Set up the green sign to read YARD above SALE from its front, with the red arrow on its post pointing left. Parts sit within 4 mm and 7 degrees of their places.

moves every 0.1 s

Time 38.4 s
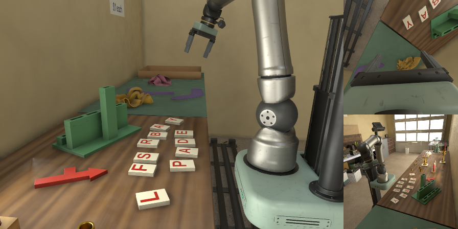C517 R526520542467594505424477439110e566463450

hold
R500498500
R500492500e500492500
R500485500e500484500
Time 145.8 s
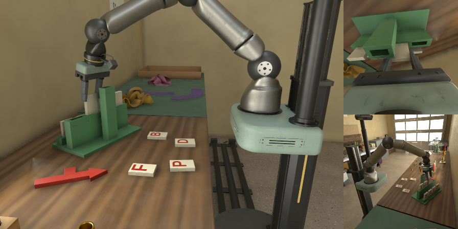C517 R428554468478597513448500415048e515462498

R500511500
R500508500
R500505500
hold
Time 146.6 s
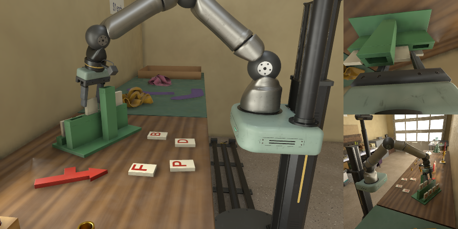C517 R427558468478597513448500415054e514463497

hold
R501493499
R502480498
R504466497499504501500
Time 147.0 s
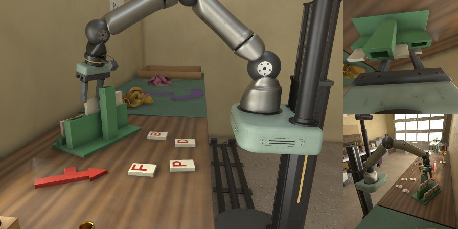C517 R428552467478597513447499415054e515462497

R505455497498510501500
R509452493496518502500
R515457487493527504500
R524472481492533505500
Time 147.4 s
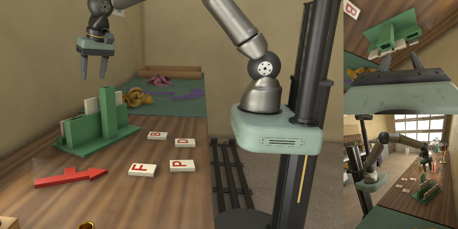C517 R434533463477597513423490437054e524453494

R532495477492536505500
R538515476492539505500
R541528478491542505500
R543534483490543504500
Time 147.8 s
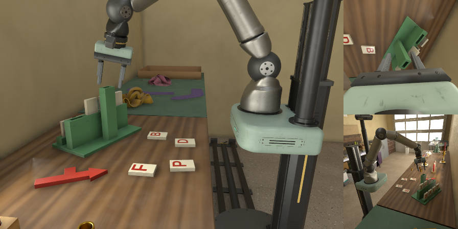C517 R451540453478597514403478495054e534445486

R544536488489543502500
R545535492490543497500
R545535495491543491500
R545534499493542488500e493504500
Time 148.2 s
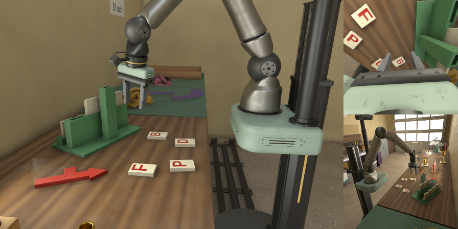C517 R471556450493599510420488559054e537443481

R545533503495541487500
R545533507497541486500
R544532511500541485500
R544531515503538485500
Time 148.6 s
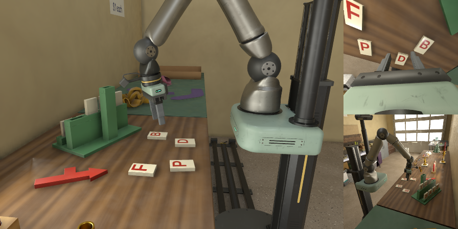C517 R491571454519598504470502595054e533446482

R543531517504534484500
R535529516503525487500
R523526513502513492500
R514518508501505496500
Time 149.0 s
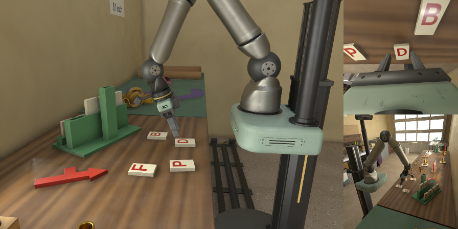C517 R504583460535593499501500600054e526451483

R505508503
hold
hold
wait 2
R500499499
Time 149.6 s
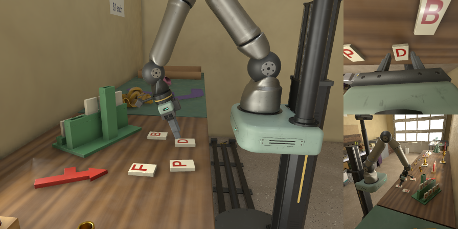C517 R505584460536593499501500600054e525452484

hold
hold
hold
R499510500500500500508
R499519500
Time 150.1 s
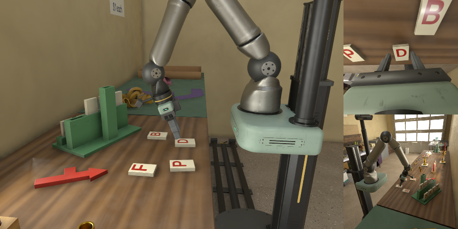C517 R505584460536593499501500600054e523453483

R499520500
R500515500
R500509500
hold
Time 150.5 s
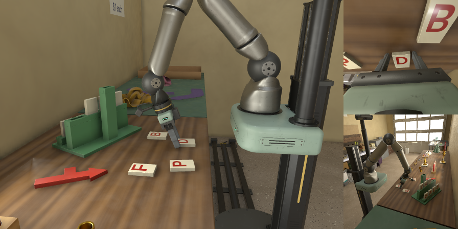C517 R505592460536593499501500600062e518457483

hold
hold
R500500499500499500460
R500500500500499500460
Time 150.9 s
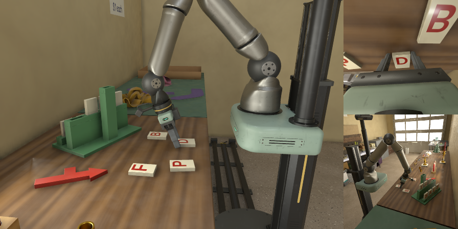C517 R505592460536593500500500600049e518457483

R500500500500500500460
R500500500500501500490
R499493500500500501490
R499480500499499502490
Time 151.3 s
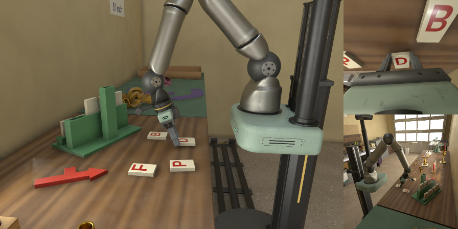C517 R504590460535594500500500600048e519456483

R494471496496498509500
R483470491491497520500
R473475486488495529500
R465483483488495533500
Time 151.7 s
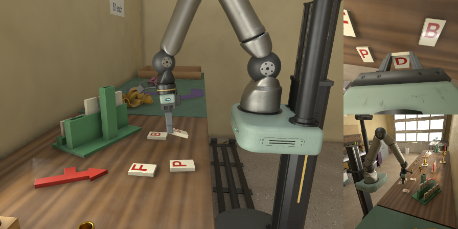C517 R496578455502599487492513599048e535444486

R461488481489494534500
R460490481490494535500
R461490480492495536500
R461489480494496537500
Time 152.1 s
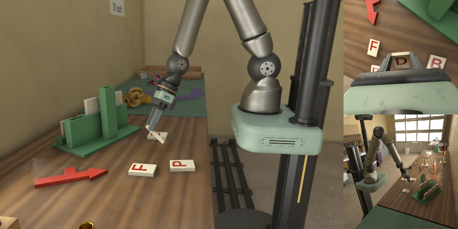C517 R478573447453584472475517595048e539442485

R461489480496496537500
R462490482497497537500
R467499485498499535500
R475513489499500530500
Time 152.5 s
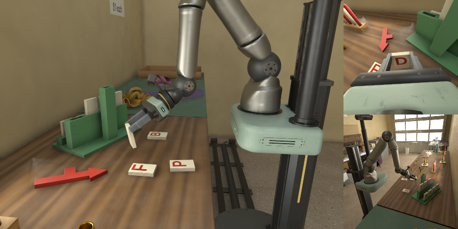C517 R463571439418548468466505594048e525452476

R485521493500500521500
R495520497500500510500
R500513500
R500506500
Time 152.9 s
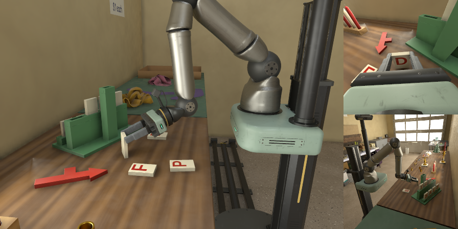C517 R460578438412536468465500594048e511467470

hold
hold
R500502500500500500511
hold
hold
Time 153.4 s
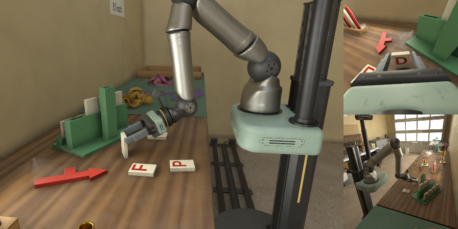C517 R460578438412536468465500594059e510468470

hold
R500501499503500494500
R500501500507500483500
R500501500509500475500
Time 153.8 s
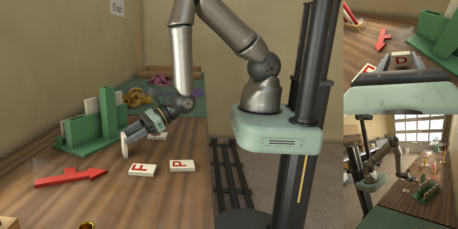C517 R460578438417547470465499594059e515462471

R500501501511500471500
R501502501512500469500
R502502500512500467500
R502502500512500466500
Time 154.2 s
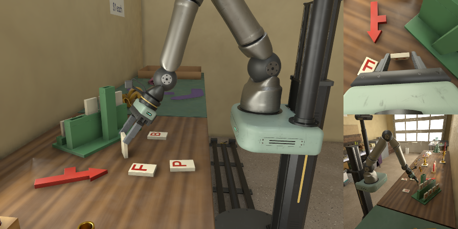C517 R460579439448583481465499594059e529450468

R502501499511500467500
R502501499512500467500e492518465
R501503501513500467500
R502502502512500469500
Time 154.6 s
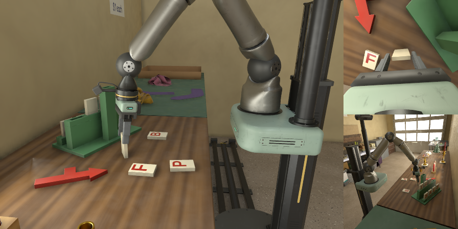C517 R460579438494600498465500594059e526457454

R502501501511500472500
R502501501508500480500
R501501501504500490500
R501500501
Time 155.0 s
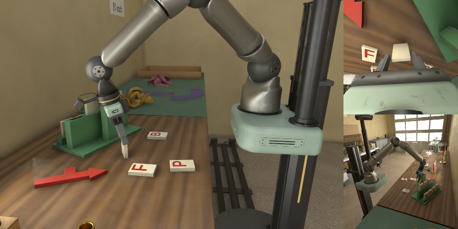C517 R461580438524597509465500594059e517468449

hold
hold
hold
R500500500500500500460
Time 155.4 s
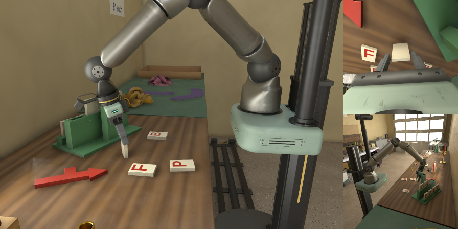C517 R461580438524597510465500594057e517468449

R500500500500500500460
R500500500500500500490
R500500500500500500490
R500498500500500500490
R499488499499499501500
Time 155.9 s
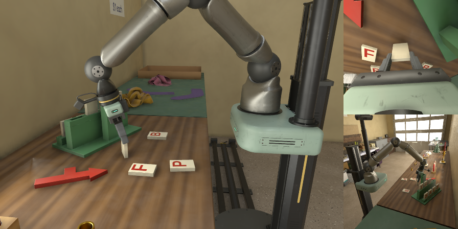C517 R461579438524597509464500593048e517468449

R497476499499496503500
R489469495498483507500
R479469490497468511500
R471474488498459512500
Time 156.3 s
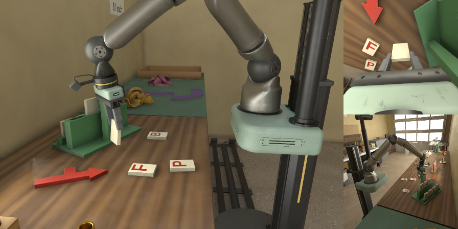C517 R454566435508599511435497576048e522461452

R466480488500455512500
R463484491503454512500e503497500
R462484495505454511500
R462482502507453507500
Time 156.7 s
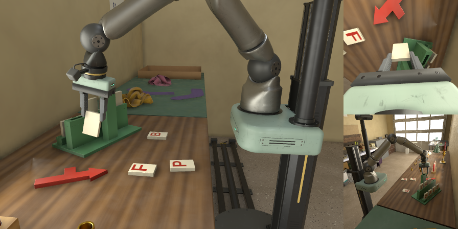C517 R438558432483598513403481515048e523460453

R463482510509452501500
R467482518511451497500
R472483526511451494500
R478485533511452493500
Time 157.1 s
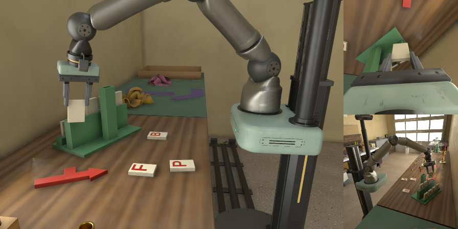C517 R424550441478597514419490442048e517462462

R482489536510455494500
R488497529507469496500
R492505521503485498500
R496508511501494499500
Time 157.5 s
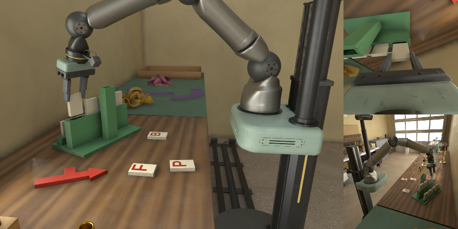C517 R419550453478597513448500415048e513463472

R499505504
R501503500
hold
R500501500
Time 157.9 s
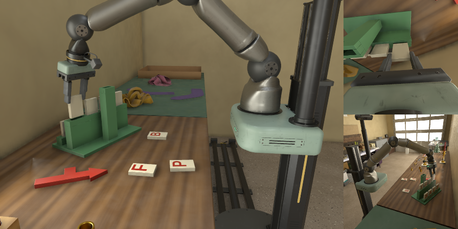C517 R419551453478597513448500414048e513464472

hold
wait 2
R500502500
R500504501
R500506501
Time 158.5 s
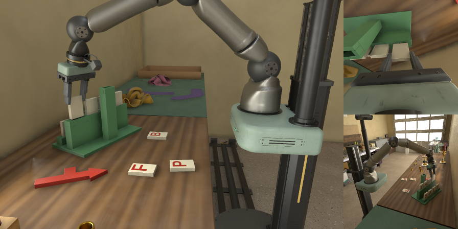C517 R419552454478597513448500415048e513464472

R500507500
R500510500
R500511500
R500509500
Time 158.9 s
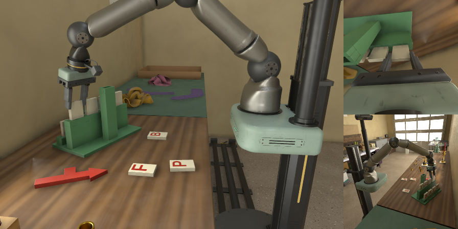C517 R419557454478597513448500415048e512465472

R500505500
R500502500
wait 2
R500501500500500500510
R500501500500500500506
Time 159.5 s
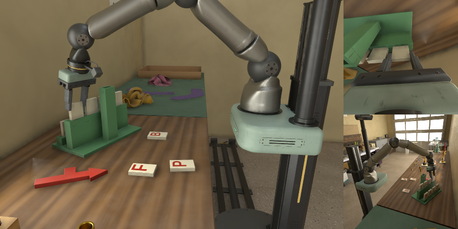C517 R419557454478597514448500415051e511466472

hold
R500500500
R501494499
R502482498
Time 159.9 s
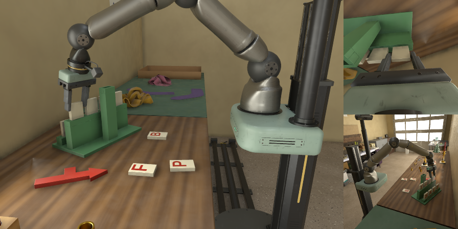C517 R419557453478597514448500415054e512465472

R503479491499503501500
R502488480498508501500
R501500469496519503500
R500509461493533505500
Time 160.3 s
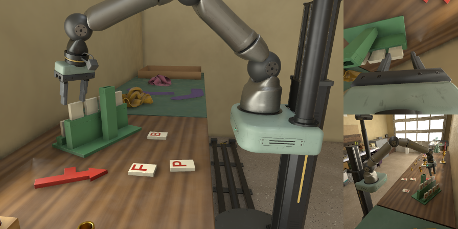C517 R420551445477596513436496424054e513465467

R500513457490541506500e497515464
R499515456489544506500
R499514456489545507500
R499514458487544508500
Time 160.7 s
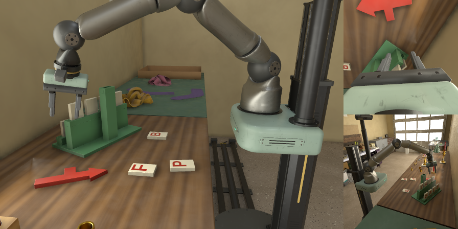C517 R420558426477596513404480481054e512472452

R498512460483539510500
R497510463478534513500
R496511465475530515500
R496511467473529515500
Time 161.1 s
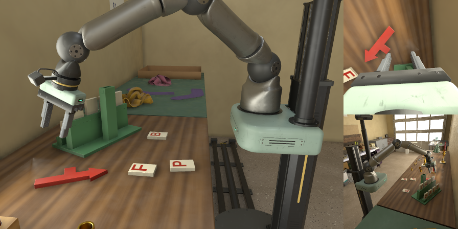C517 R418563409463593498415467541054e516473444

R496515470472528514500
R496520475471527513500
R496525481470525513500
R496528487470523514500
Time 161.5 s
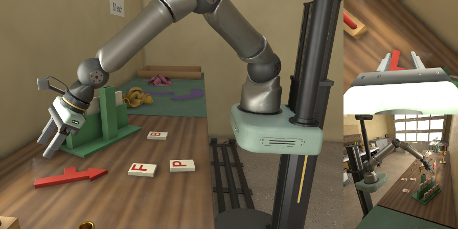C517 R417571397441578480447481583054e520473438

R497528492475518512500
R498527496484511509500
R499519499492505506500
R500509499
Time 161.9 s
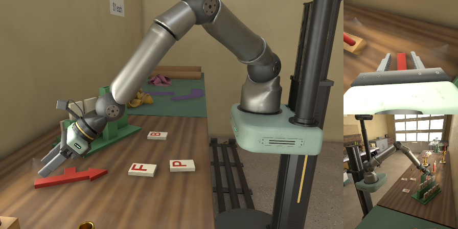C517 R416582395426562474466499594054e517480434

R500502500499500500500
hold
hold
R500509500500499500488
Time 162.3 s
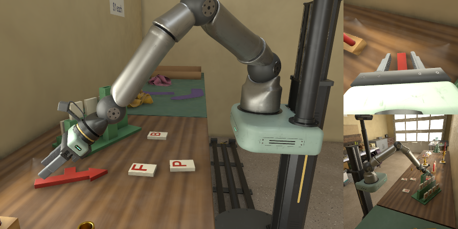C517 R416583395426562473466500594054e517481434

R499518500
R499520500
R500515499
R500509500
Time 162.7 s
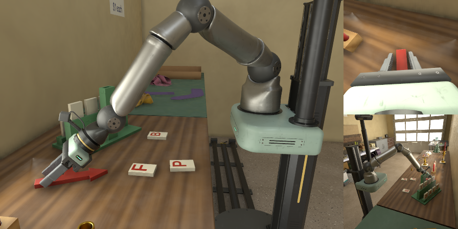C517 R416590395426562472465500594042e514486434

hold
hold
R500500500500500500460
R500500500500500500460
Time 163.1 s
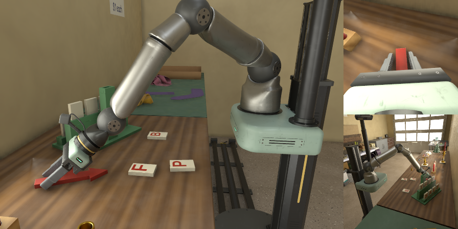C517 R415591395426562472465500594034e513486434

R500500500500500500466
hold
R500498500
R500487500
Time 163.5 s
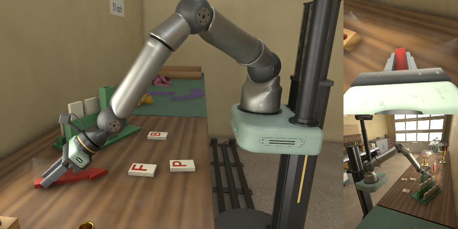C517 R415590395426562472465500594028e514486434

R501475500500500498500
R503465503499499490500
R504458506497498481500
R506457511496497473500
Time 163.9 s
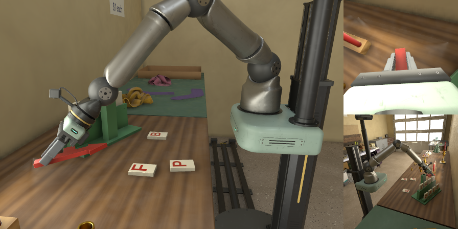C517 R417577396436571470465507593028e515475443

R509459515494496468500e486483556
R511459521491495467500
R513459525489494467500
R514459531485495469500
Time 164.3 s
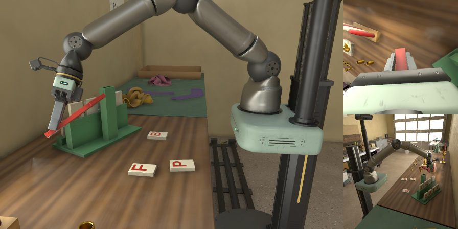C517 R422557406483588455470539587028e509470466

R514458536481496471500
R513458540476496476500
R512461540472497480500
R511463541469499484500
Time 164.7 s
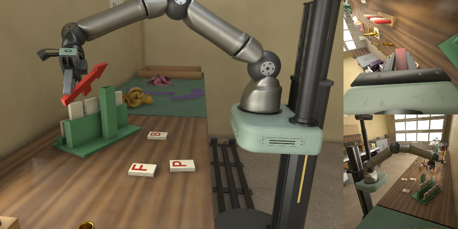C517 R428539423513566426486575565028e504474488

R509467541467501488500
R508471541466503492500
R508475542467504494500
R508481544470504496500
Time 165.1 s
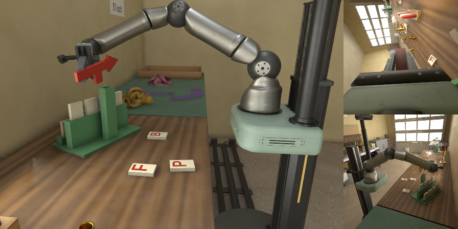C517 R432527442514522403497598522028e505479512

R507489544474503497500
R505500534483502498500
R503510521492501499500
R502510509
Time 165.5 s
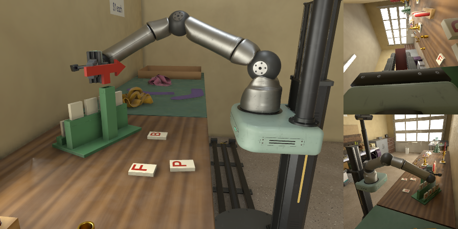C517 R434527455512500401500600500028e507488526

R500506503
R500503500
R500502500
R500502500
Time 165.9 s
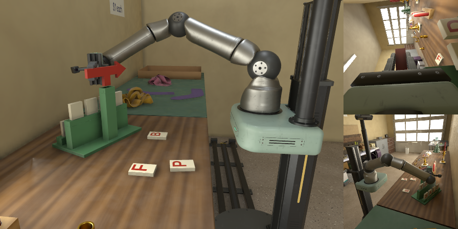C517 R434528455512500401500600500028e507489526

hold
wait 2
R500501500
R500503500500500499500
R500505501
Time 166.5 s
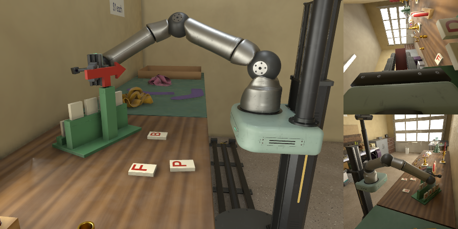C517 R434530455512500401501600500028e507489526

R500507501
R500510500
R500511499
R500508500
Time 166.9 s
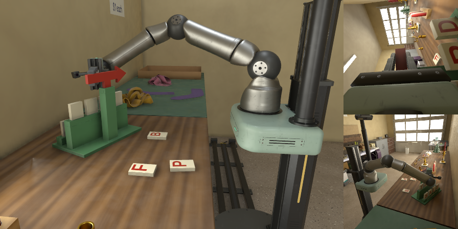C517 R434534455512500401501600500028e506491527

R500505500
hold
R500502500
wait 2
R500502500500500500540
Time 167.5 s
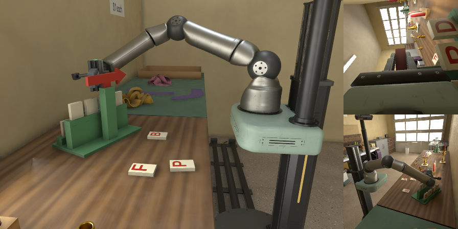C517 R434535455512500401501600500028e505492527

R500502500500500500540
R500501500500500500540
R500499500500500500532
hold
